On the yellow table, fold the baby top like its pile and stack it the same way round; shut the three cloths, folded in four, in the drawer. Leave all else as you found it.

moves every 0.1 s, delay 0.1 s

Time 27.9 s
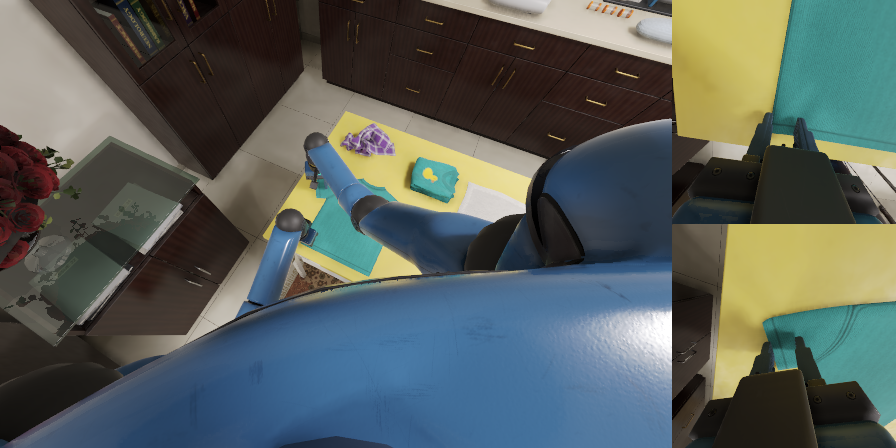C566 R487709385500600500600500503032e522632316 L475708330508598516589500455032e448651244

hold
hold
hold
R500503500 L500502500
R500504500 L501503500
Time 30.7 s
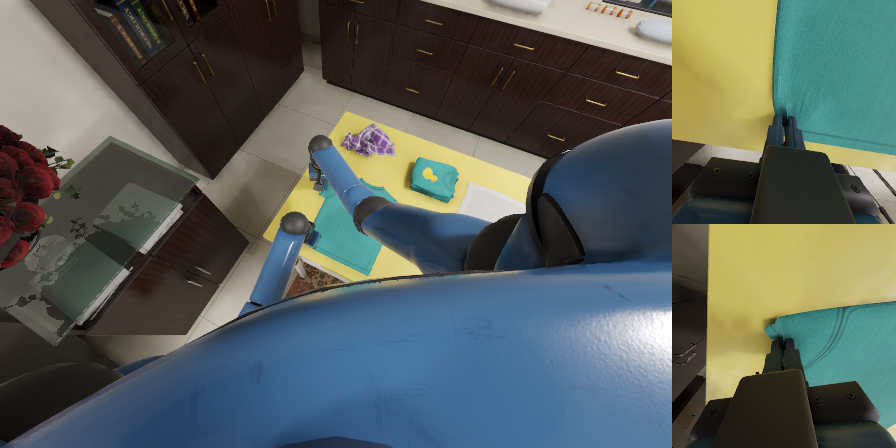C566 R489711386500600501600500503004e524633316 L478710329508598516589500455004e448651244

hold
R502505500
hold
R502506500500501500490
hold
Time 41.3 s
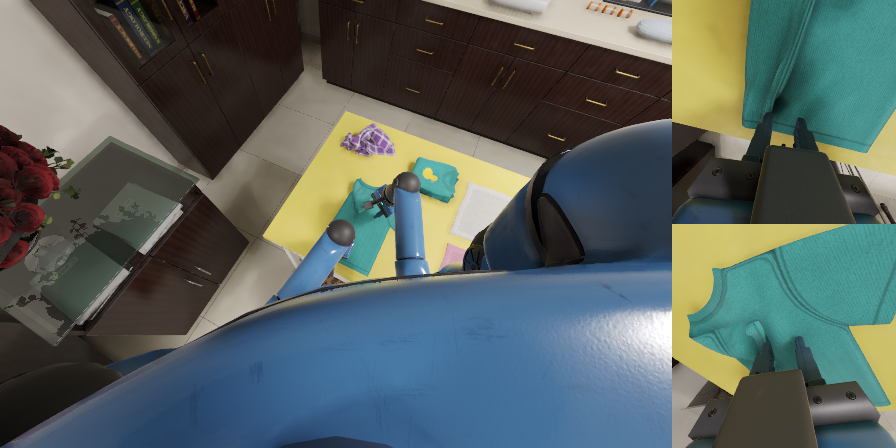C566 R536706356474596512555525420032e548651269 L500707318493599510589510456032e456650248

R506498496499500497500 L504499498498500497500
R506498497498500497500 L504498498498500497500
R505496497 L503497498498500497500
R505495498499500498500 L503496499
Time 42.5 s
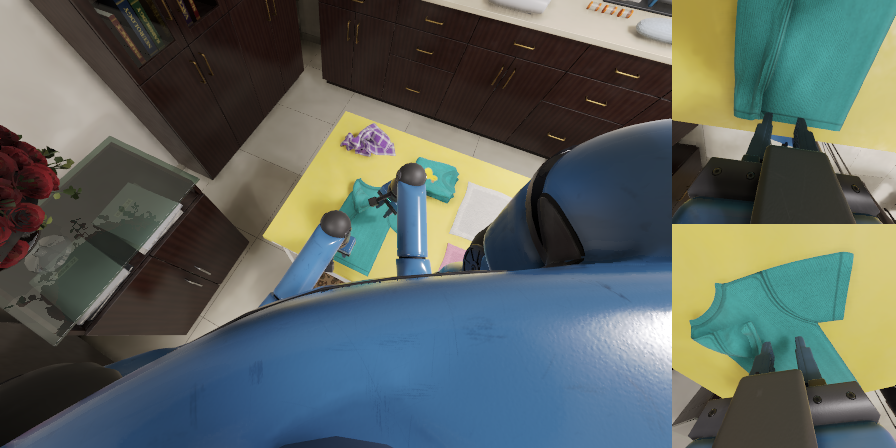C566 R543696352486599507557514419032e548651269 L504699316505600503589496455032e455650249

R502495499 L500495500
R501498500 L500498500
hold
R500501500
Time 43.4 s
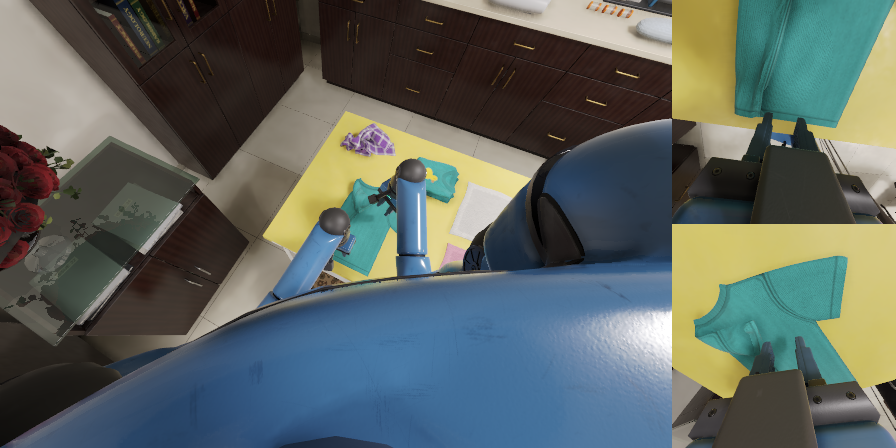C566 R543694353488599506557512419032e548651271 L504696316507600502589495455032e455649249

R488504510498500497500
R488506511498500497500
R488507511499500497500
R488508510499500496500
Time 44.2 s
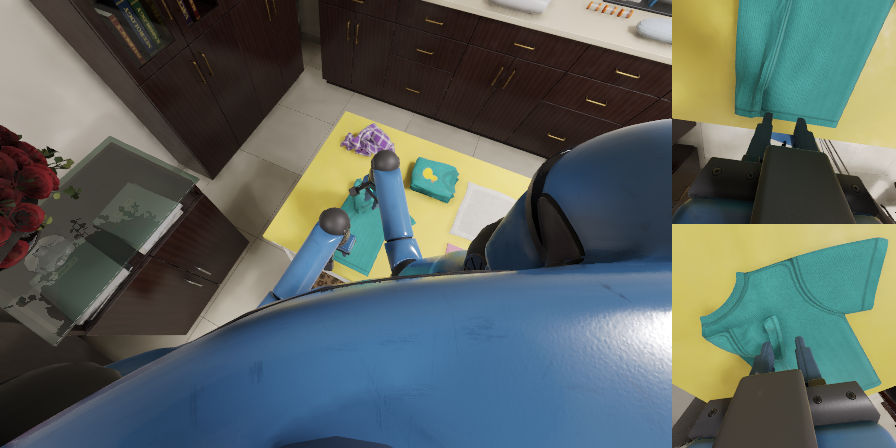C566 R533699361498600501558502418032e546650281 L504696316507600502589495455032e455649249

R492511507499500497500
R493514506499500498500
R493515505499500498500
R497516502
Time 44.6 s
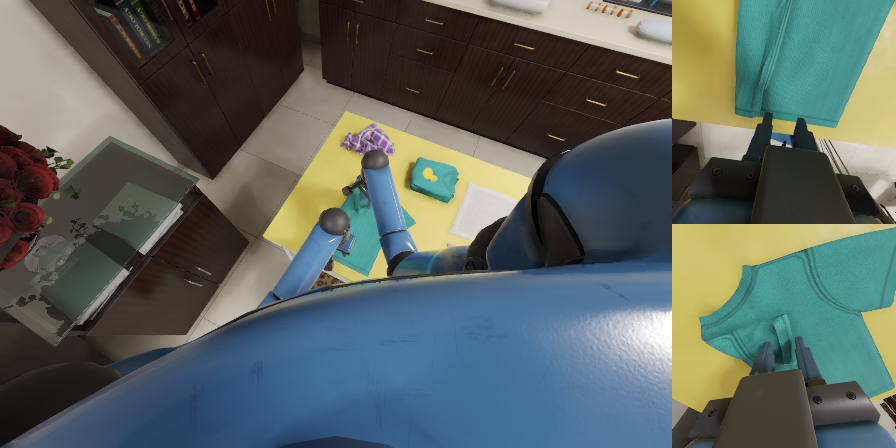C566 R530704364502600499558498418032e544649286 L504696316507600502589495455032e456649249

R501515498500500499500
R505510493
R508505489
R510502486
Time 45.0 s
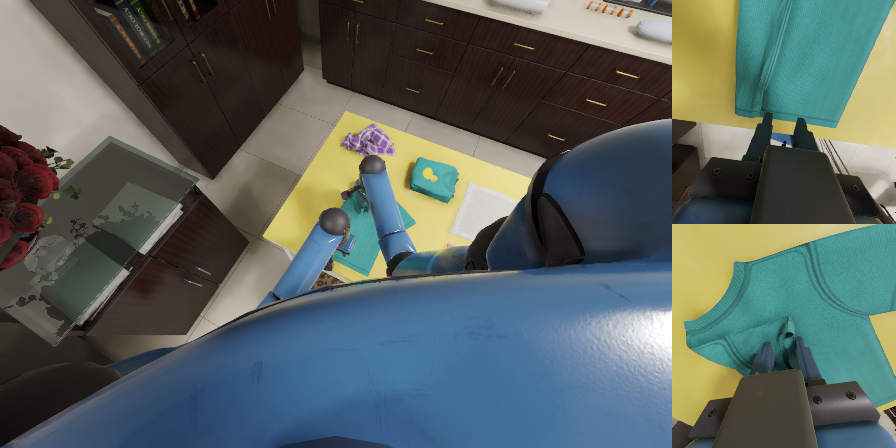C566 R530709363503600499558497418032e544649286 L504696316507600502589495455032e456649249

R510501485
R510501484
R510501485
R509501488
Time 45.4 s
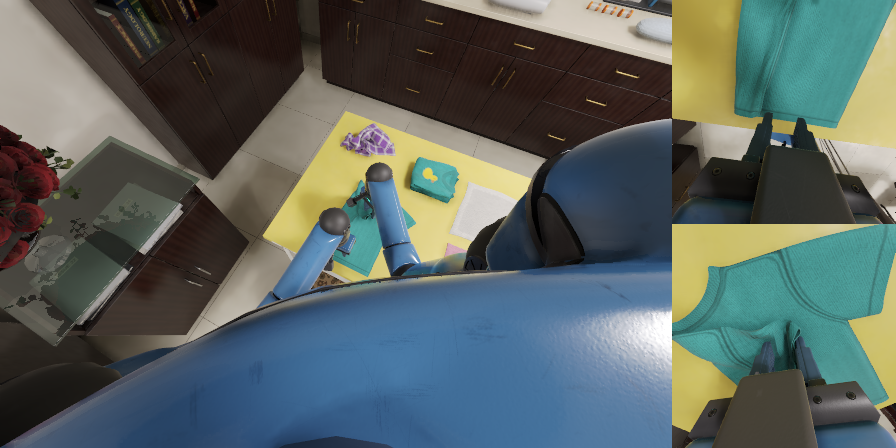C566 R535709356503600499558497418032e545651279 L504696316507600502589495455032e455649249

R508500491
R507496495
R506493496500500501500
R506489497
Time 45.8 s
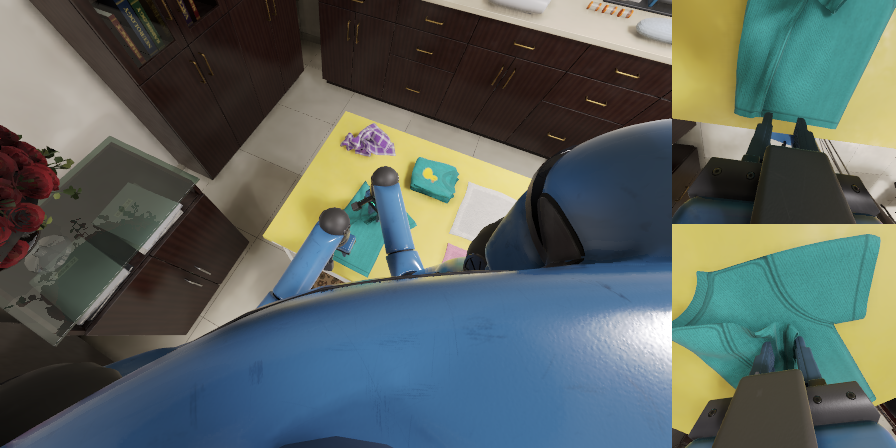C566 R538708353503600499558498418032e546651274 L504696316507600502589495455032e455649249

R505486498500500501500
R504483499501500501500
R503482498
R502485499500500501500
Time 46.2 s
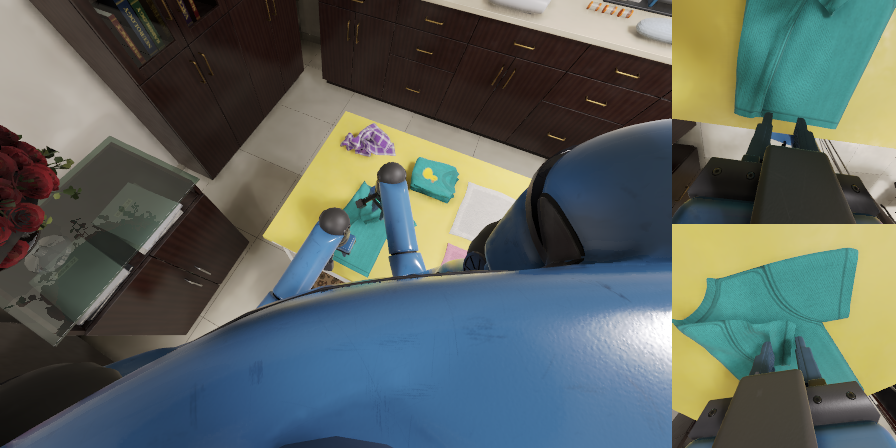C566 R540701352501600500558499418032e547651273 L504696316507600502589495455032e455649249

R501489500
R500495500
R500499500
hold
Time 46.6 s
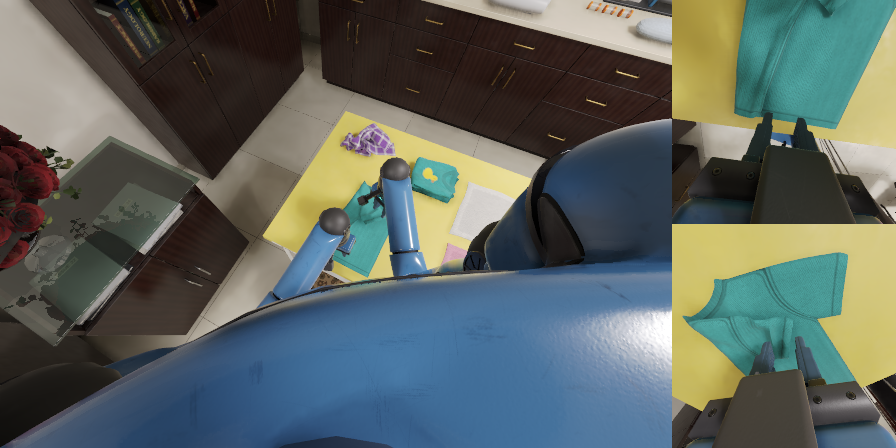C566 R541696351500600500558500418032e547651273 L504696316507600502589495455032e455649249

hold
R498502503500502500500
R496502506500505500500
R495503510500508500500
R494504513500510500500
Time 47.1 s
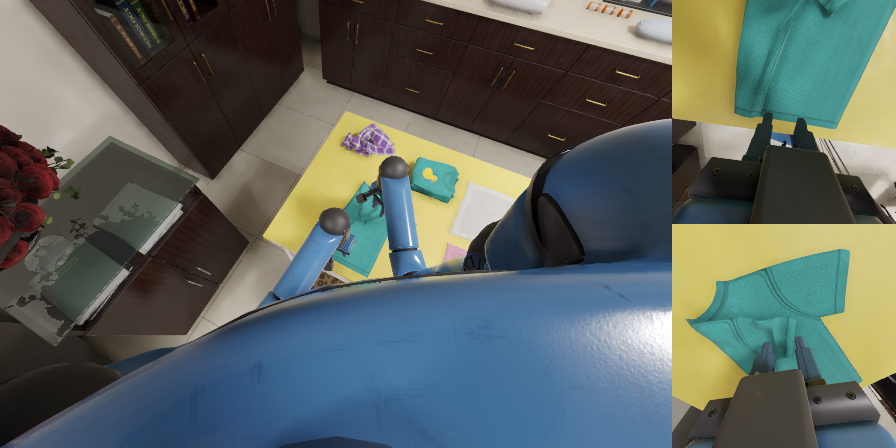C566 R539697353500600500554500416032e547651274 L504696316507600502589495455032e455649249

R493506513500511500500
R493507513501512500500
R494508513501512500500
R494508512500512500500
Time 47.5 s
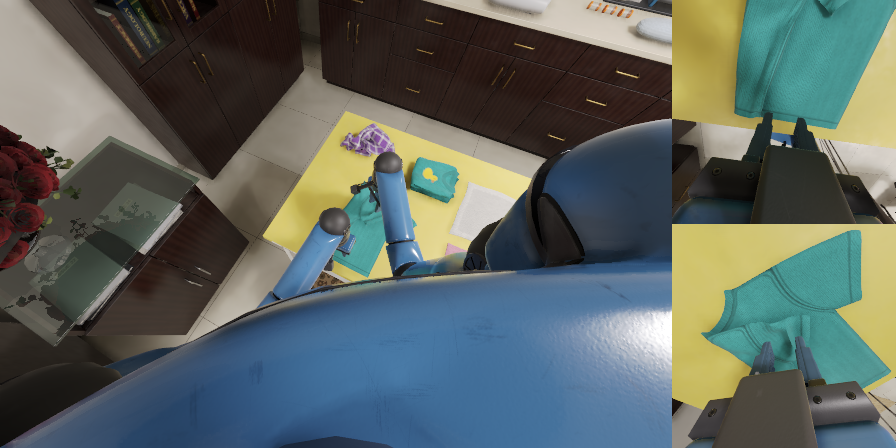C566 R537699359500600500538500408032e546650279 L504696316507600502589495455032e455649249

R495508512500511500500
R495509512500511500500
R495511511500511500500
R495513511501510500500
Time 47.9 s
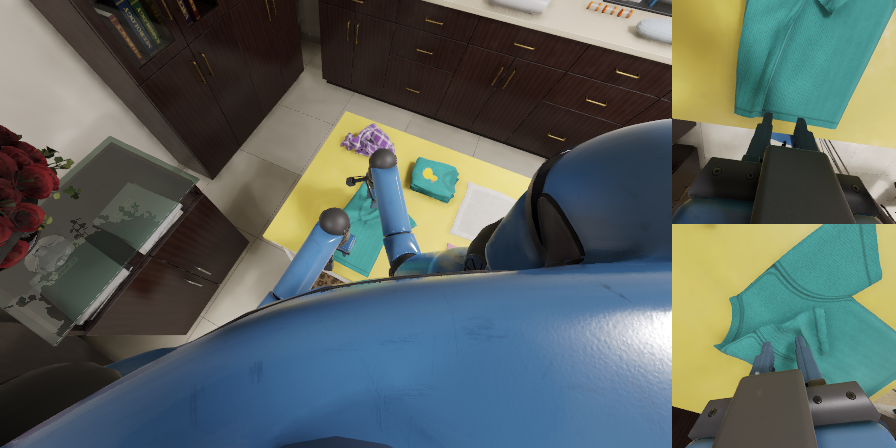C566 R534703364500600500521500402032e545649285 L504696316507600502589495455032e455649249

R497514508501509501500
R499513504500507501500
R500511502
R500509501
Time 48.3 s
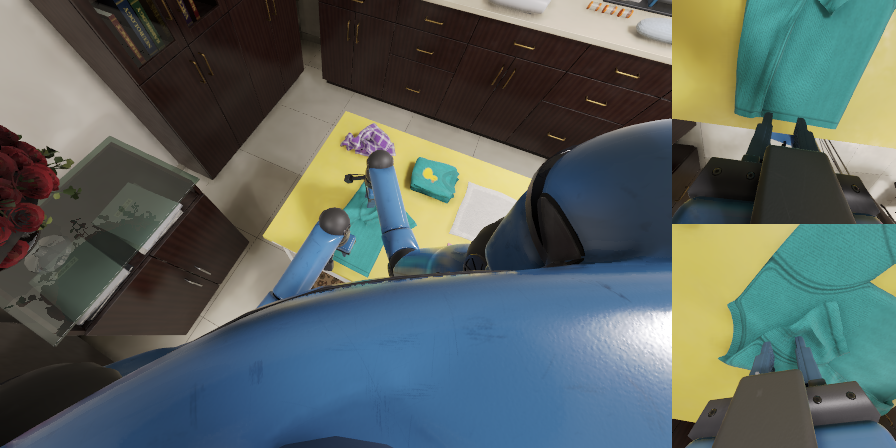C566 R533708367500600500509500400032e545649288 L504696316507600502589495455032e455649249

R500506500
hold
hold
hold
hold
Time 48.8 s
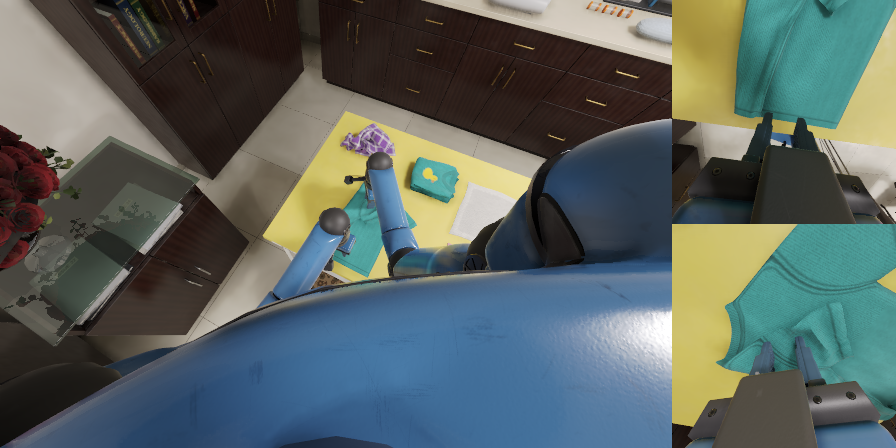C566 R533710368500600500510500400032e545649288 L504696316507600502589495455032e455649249

R498501502
R497501503500499500500
R496501505500498499500
R495501507500497499500
R494500508500497500500
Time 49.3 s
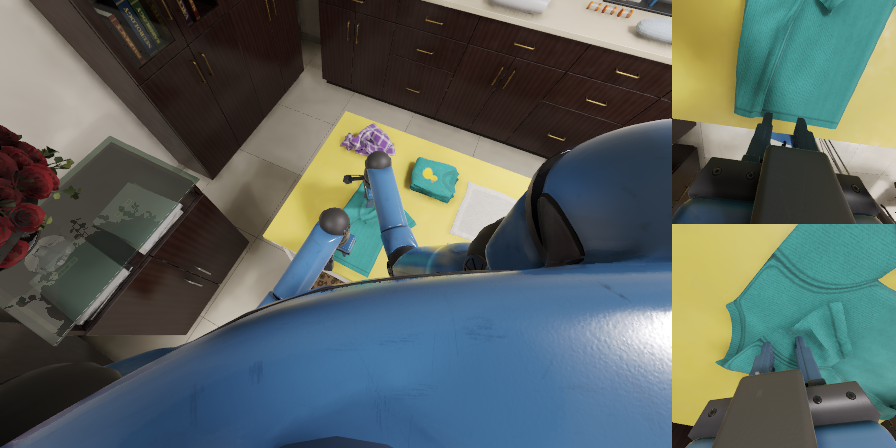C566 R532710369500600500511500401032e544648290 L504696316507600502589495455032e455649249

R495500507500497500500
R496501506
R497501504500498500500
hold
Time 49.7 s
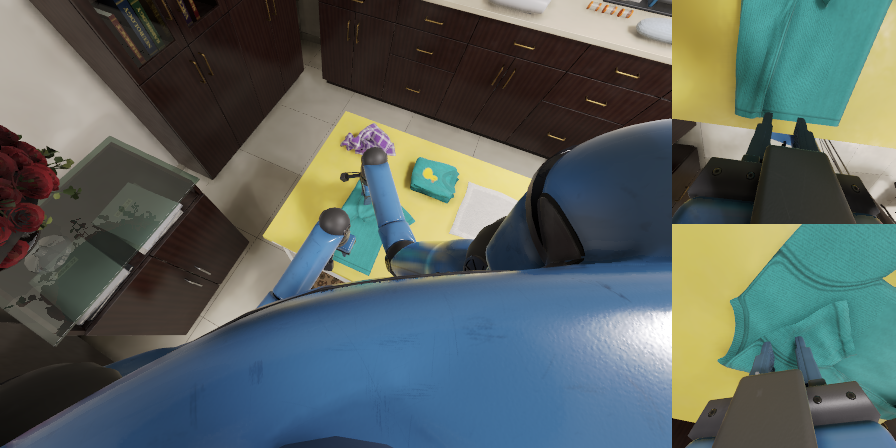C566 R530709372501600500515500401032e543647293 L504696316507600502589495455032e456649249

hold
R500501500
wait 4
R500500501
R499499501501500501500
R498500501
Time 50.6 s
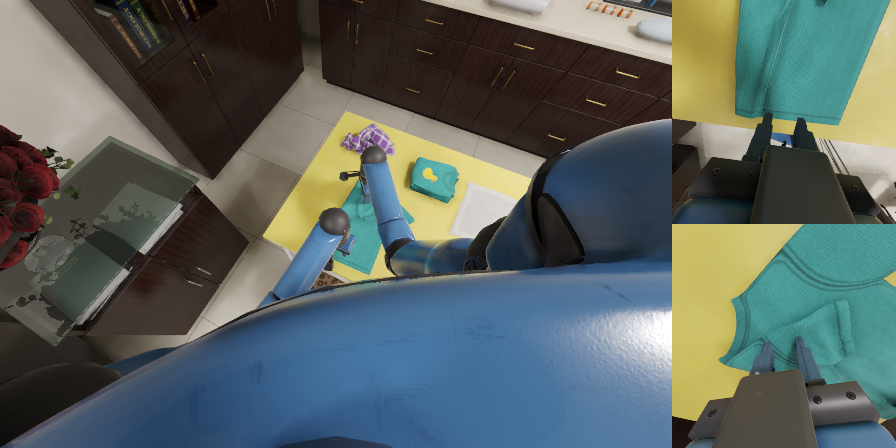C566 R530709373500600500516500401032e543647294 L504696316507600502589495455032e455649249

R498501502500499500500
R498501503
R497501504500499500500
R496501504500499500500
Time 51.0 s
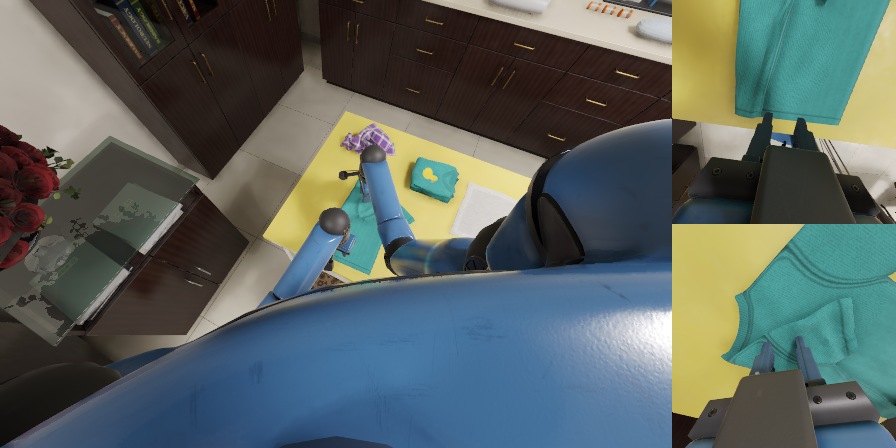C566 R529709374500600500517500402032e543647295 L504696316507600502589495455032e455649249

R496501504500498500500
R497501503
R497500503
hold
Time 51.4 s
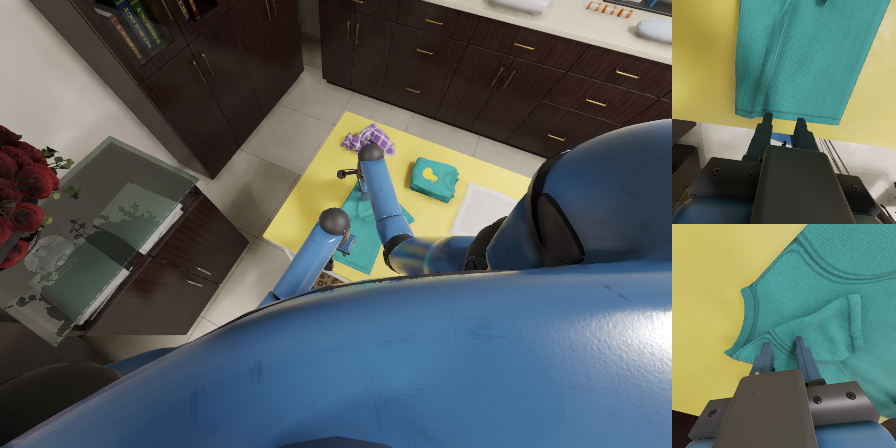C566 R527709375500600500519500402032e542646296 L504696316507600502589495455032e455649249

hold
hold
hold
R500494500500498500500
R500486500500496500500
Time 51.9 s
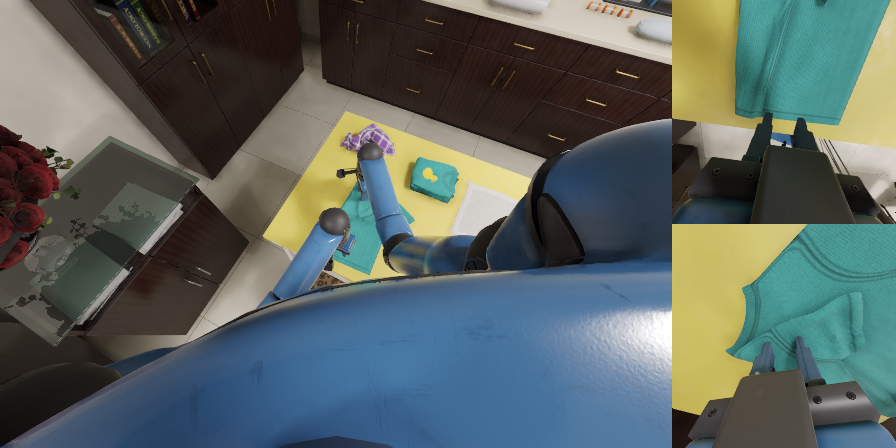C566 R527708375500600500520500402032e542646297 L504696316507600502589495455032e455649249

R500481499499493500500
R499481498499490500500
R498482497500487500500
R497484495500485500497
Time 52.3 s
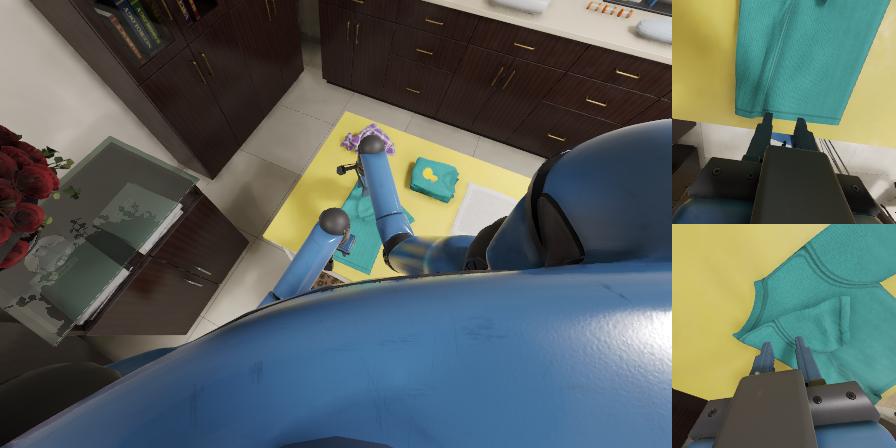C566 R527700375500600500532500405032e542646297 L504696316507600502589495455032e455649249

R497486494500485500500
R497488493500485500500
R496489491500484500500
R495491490499485500500
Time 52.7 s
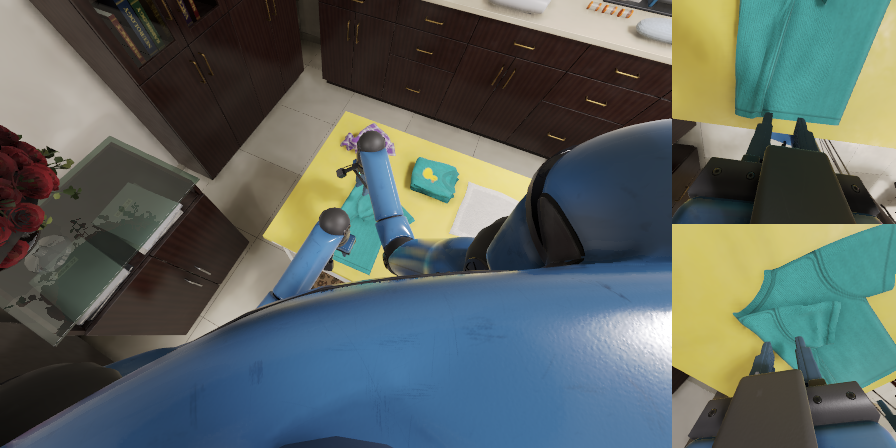C566 R525693372500600500553500415029e542647295 L504696316507600502589495455032e455649249

R494494489499486500500
R494496489500486500500
R495499491500489500500
R496500493500492500500
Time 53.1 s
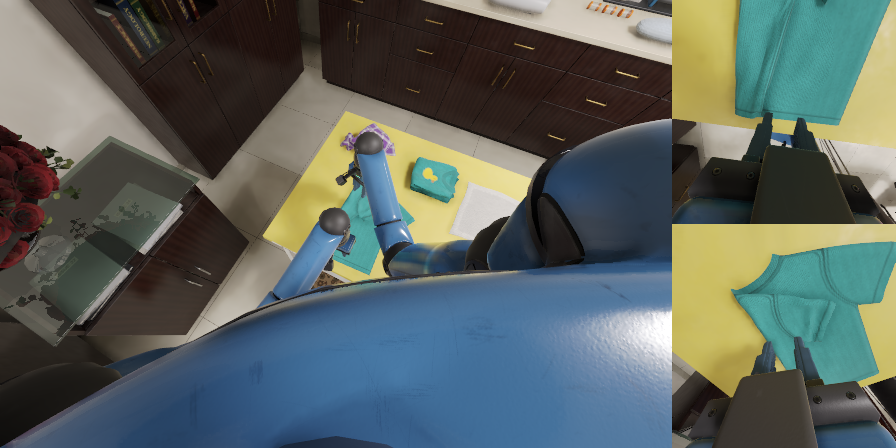C566 R523690368500600500570500429029e542648292 L504696316507600502589495455032e456649249

R498501496
hold
R500501500
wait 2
R500506500e500504501 L500506500e500505500
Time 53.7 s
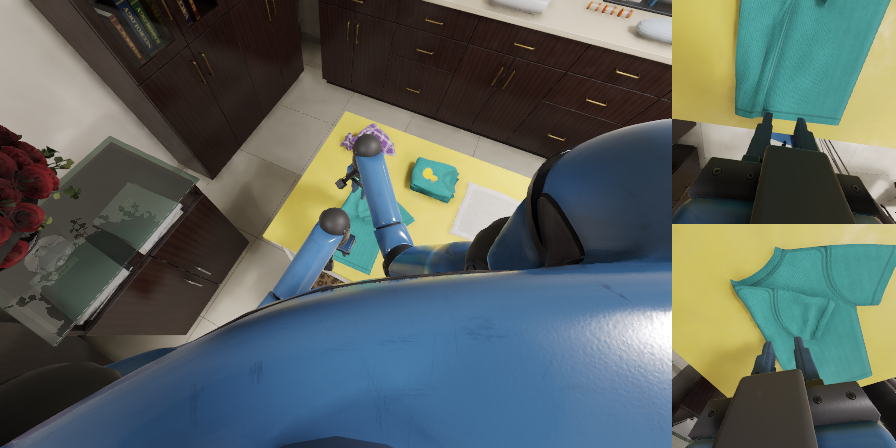C566 R522690366500600500574500432029e541648290 L504696316507600502589495455032e455649249

R500512500e500511501 L500512500e500511500
R500515500e500514501 L500515500e500514500
R500511500e500511501 L500511500e500511500
hold
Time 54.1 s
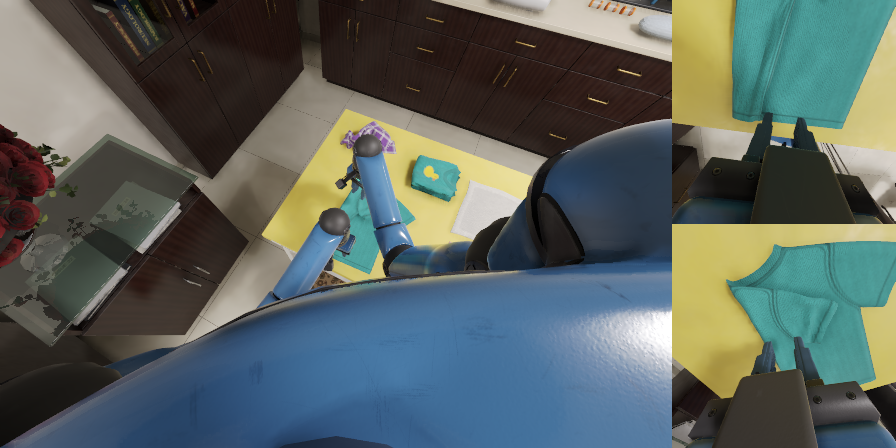C566 R522690366500600500574500432029e542648290 L504697316507600502589495455032e455649249

hold
hold
hold
hold
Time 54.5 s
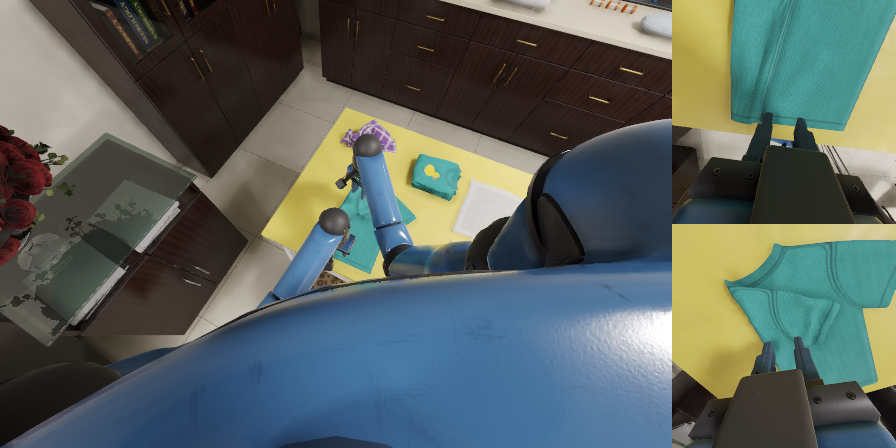C566 R522690366500600500574500432029e541648290 L504696316507600502589495455032e455649249

B500498498
B497492492
B492482482
B487472473
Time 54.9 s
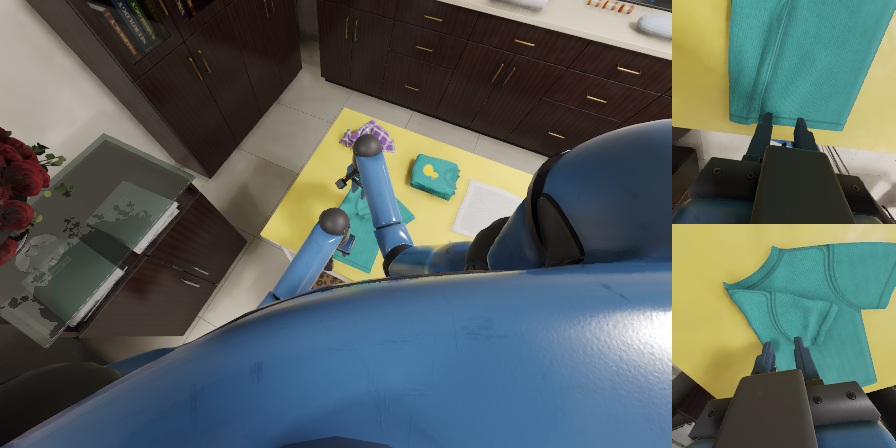C566 R523690366500600500574500432029e543648290 L504696316507600502589495455032e457649249

B485466467
B484464465
B486467467
B489474474
